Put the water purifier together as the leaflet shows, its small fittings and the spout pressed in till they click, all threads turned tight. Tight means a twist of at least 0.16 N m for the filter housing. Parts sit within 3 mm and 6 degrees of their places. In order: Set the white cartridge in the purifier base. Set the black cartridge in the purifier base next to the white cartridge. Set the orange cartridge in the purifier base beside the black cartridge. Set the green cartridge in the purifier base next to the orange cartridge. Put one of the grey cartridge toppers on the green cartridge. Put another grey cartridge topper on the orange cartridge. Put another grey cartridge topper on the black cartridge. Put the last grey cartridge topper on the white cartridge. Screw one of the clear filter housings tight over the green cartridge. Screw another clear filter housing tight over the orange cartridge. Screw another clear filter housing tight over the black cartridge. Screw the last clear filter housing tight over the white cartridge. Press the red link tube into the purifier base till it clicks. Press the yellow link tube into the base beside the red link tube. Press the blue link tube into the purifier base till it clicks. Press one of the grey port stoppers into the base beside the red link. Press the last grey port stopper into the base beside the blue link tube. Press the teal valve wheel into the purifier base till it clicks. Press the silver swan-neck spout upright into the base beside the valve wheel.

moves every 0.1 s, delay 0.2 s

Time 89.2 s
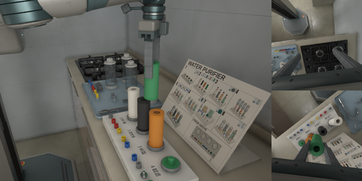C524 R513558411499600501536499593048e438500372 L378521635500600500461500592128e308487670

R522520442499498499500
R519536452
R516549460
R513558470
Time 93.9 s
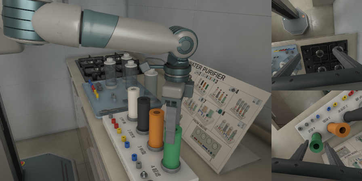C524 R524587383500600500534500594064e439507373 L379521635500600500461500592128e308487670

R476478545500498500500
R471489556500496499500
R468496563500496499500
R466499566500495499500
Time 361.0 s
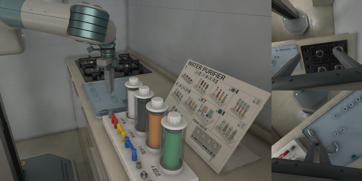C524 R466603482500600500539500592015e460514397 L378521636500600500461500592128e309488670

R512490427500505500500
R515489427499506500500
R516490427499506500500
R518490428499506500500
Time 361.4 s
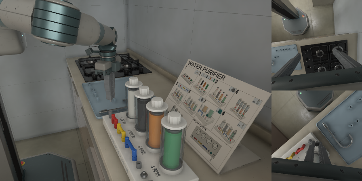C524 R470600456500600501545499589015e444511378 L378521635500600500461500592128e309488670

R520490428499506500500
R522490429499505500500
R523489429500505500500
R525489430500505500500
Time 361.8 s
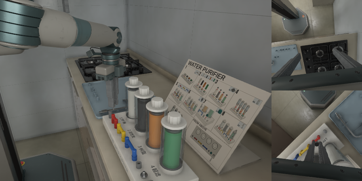C524 R476597436500600500550500587015e430509366 L378521635500600500461500592128e309488670

R526490430500506500500
R527490431499506499500
R528490431499506499500
R529490432499505499500
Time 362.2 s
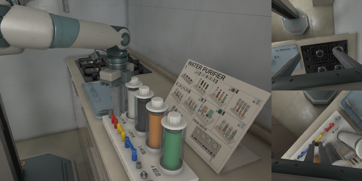C524 R485594411499600501556500583015e420508360 L378521635500600500461500592128e309488670

R530491434499505499500
R527497441499504500500
R523506451
R516522465
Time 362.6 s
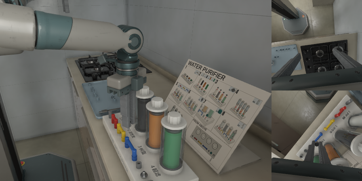C524 R494591393499600501560500580015e418508359 L378521635500600500461500592128e309488670

R510534478499501499500
R505538488
R501534494
R500522498
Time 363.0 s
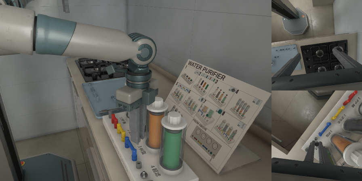C524 R499598382499600500561500579015e421509360 L379521635500600500461500592128e309488670

R499511499
hold
hold
hold
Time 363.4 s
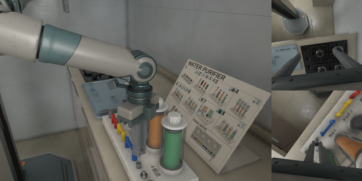C524 R500606380500600500561500579015e422510361 L379521635500600500461500592128e309488670

hold
hold
R499498501
R498498502
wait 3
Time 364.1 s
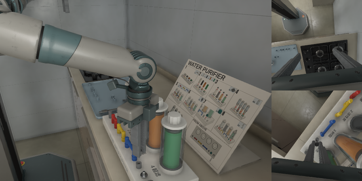C524 R499606381500600500561500579015e422510361 L379521635500600500461500592128e309488670

hold
R499503501
R499508501
R499511501
R499511500
R499508500
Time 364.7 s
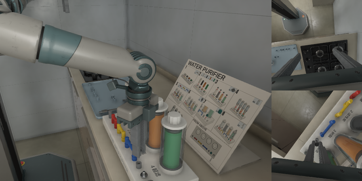C524 R499608381500600500561500579015e422510361 L378521635500600500461500592128e309488670

R499506500
R499505500
R499504500
R499504500
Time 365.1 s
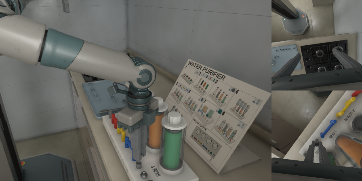C524 R500610381500600500561500579015e423511362 L379521635500600500461500592128e309488670

R499504500
hold
hold
hold
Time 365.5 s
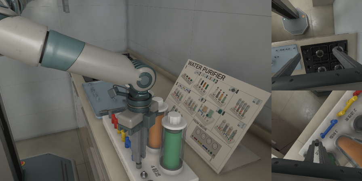C524 R500612381500600500561500579015e423511362 L378521635500600500461500592128e309488670

R499500500
hold
hold
R499503500
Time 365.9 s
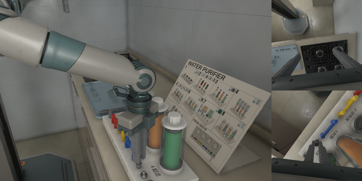C524 R499612381500600500561500579015e424511362 L379521635500600500461500592128e309488670

R499506500
R499510501
R499512501
R500513500
R499515500
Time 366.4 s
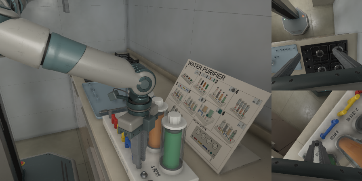C524 R499615381500600500562500579015e424512363 L378521635500600500461500592128e309488670

R499515500
hold
hold
hold
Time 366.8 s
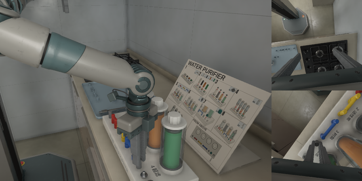C524 R499615381500600499562500579016e425512363 L378522636500600500461500592128e309488670

hold
R499510500
R499505500
R499500500
R499496500
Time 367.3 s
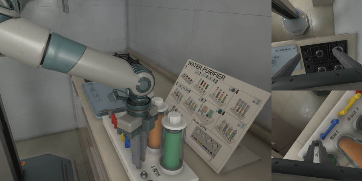C524 R499615381500600499562500579015e425512363 L378522636500600500461500592128e309488670

hold
R500495500
hold
hold
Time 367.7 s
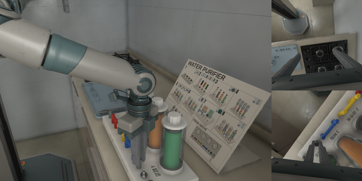C524 R499615381499600500561500579015e424512362 L379521635500600500461500592128e309488670

hold
R500495500500500500511
hold
hold
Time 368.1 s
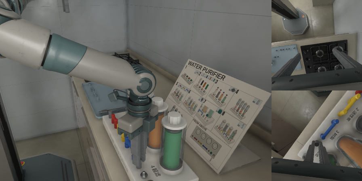C524 R499615381499600500561500579015e424512362 L379521635500600500461500592128e309488670

hold
hold
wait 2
R499489501
R499476502
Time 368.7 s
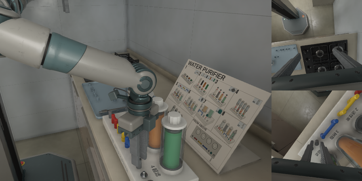C524 R500614381499600500562500579026e424512362 L379521635500600500461500592128e309488670

R499459504
R499446508
R499438513
R500433517
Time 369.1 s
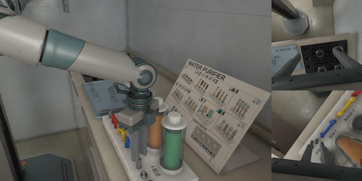C524 R500606382499600500561500579026e422510361 L379521635500600500461500592128e309488670

R500432522500498500500
R500432525500497500516
R500437530499495499500
R501443537499493499500
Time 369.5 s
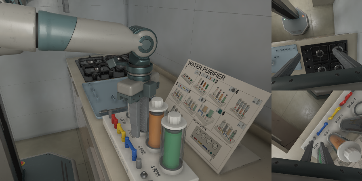C524 R500583388500600500560500580028e420507360 L378521635500600500461500592128e309488670

R502457548499490499500
R503471558499488499500
R504484566499487499500e532496520 Le501500500
R504492570499486499500
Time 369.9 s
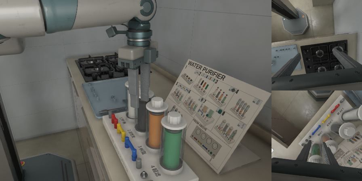C524 R501568402502600499553500585042e425506363 L378521635500600500461500592128e309488670

R504497571499485498500
R504499571500485498500
R504500572500485498500
R504499572500485498500
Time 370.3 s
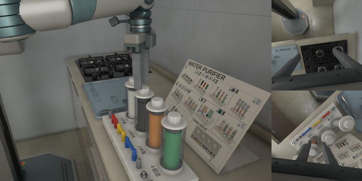C524 R502566421503600498541501591042e436505370 L379521635500600500461500592128e309488670

R504500572500485498500e538498537
R504500572500485498500e538498539
R504502572500485498500e538498543
R504505571500485498500e536500544
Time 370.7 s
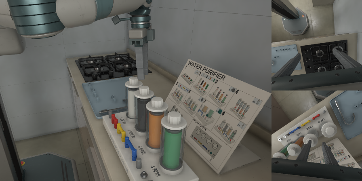C524 R504566444506600498525501597042e448505381 L378521635500600500461500592128e309488670

R504512570500486498500
R504519568500486497500
R504526566501486497500
R503531564501486498500
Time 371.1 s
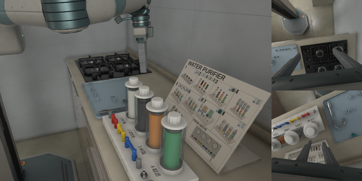C524 R506569467508600498509501600042e459505396 L378521635500600500461500592128e309488670

R503533562501487498500
R503534562501487498500
R503534562501487498500
R504534563501487497500
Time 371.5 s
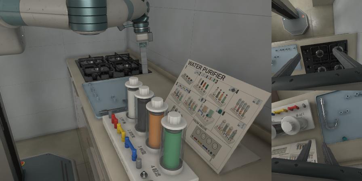C524 R507578487510599500494501600042e467510411 L378521636500600500461500592128e309488670

R504534563501487497500e517517557
R504534563501487497500
R503534562501487498500
R503535561501487498500
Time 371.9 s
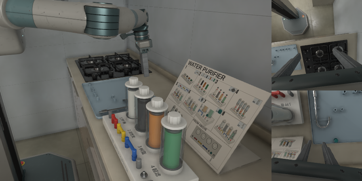C524 R509590508512599502480500598042e473516428 L378521636500600500461500592128e309488670

R503536561501488498500
R504538558501490498500
R503542549501493498500
R502544536
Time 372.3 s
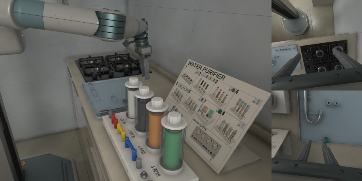C524 R510601527513599504467500594042e475523447 L378521636500600500461500592128e309488670

R501541521
R500533511
R500521504
hold
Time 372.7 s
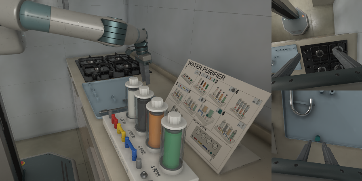C524 R511615539514599505462501593042e474530457 L378521636500600500461500592128e309488670

R499504499
hold
hold
R500499498
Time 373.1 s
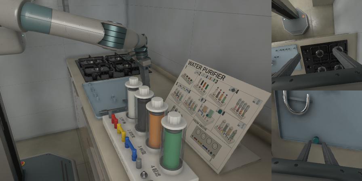C524 R511619540514599505462500593042e474532458 L378521636500600500461500592128e309488670

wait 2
R500499497
hold
R500499497
hold
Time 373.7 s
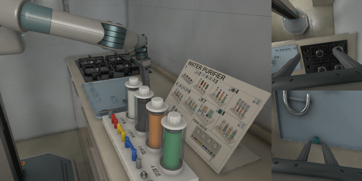C524 R511619540514599506462500593042e474532458 L378521636500600500461500592128e309488670

hold
hold
R500505499
R501512498
R500520498
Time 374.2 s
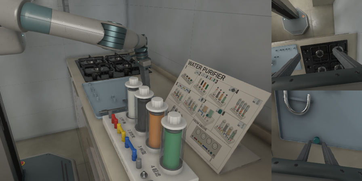C524 R511619539514599506462500593042e474532457 L378521636500600500461500592128e309488670

R500523498
R499521499
R500517499
R499510499
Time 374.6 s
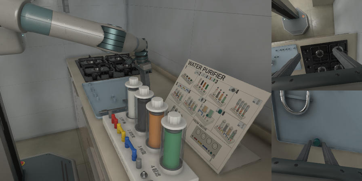C524 R512627539514599505462500593042e473536459 L378521636500600500461500592128e309488670

hold
hold
R499499499500500500460
R499499499500500500460
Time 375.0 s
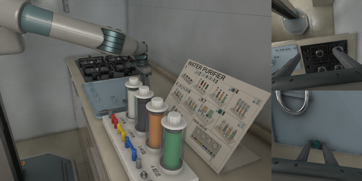C524 R512629539514599505462500593042e472537459 L378521636500600500461500592128e309488670

R500499499500500500466
hold
hold
hold
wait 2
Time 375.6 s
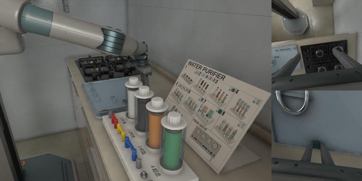C524 R512629539514599505462500593027e472537459 L378521636500600500461500592128e309488670

R499499499
R498499499
hold
R499499499
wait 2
R499488499
R499475498
R499459493
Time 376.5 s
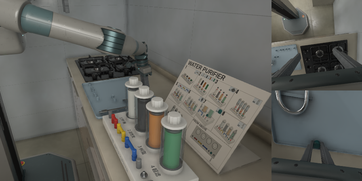C524 R511628539514599505462500593027e472537459 L378521636500600500461500592128e309488670

R499449486
R498447472500502501500
R498449459500503501500
R497454446500506501500
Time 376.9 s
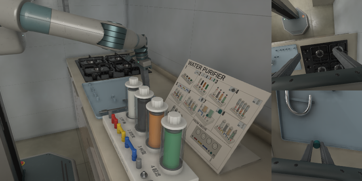C524 R511614536515599506462500593027e474529453 L378521636500600500461500592128e309488670

R497458439500508501500
R496461436500510501500
R495463435500511501500
R496463435500511500500
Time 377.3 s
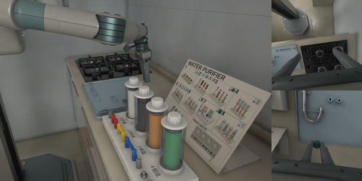C524 R511601519514599505470500595027e474521435 L378521636500600500461500592128e309488670

R496463434500511500500
R496463434500511500500
R496463434499511501500
R496463435499511501500
